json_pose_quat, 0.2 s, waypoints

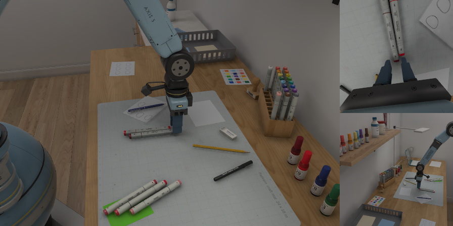R 548 421 32, 0 0 -100, -68 73 0, 28. Camera 918 -178 589, -45 68 -58, 84 55 0
{"arm": {"position": [0.548, 0.421, 0.032], "rotation": [0.000, 0.367, -0.930, -0.002], "gripper": 0.028}}

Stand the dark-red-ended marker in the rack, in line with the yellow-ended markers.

{"arm": {"position": [0.548, 0.422, 0.018], "rotation": [0.000, 0.369, -0.929, -0.002]}}
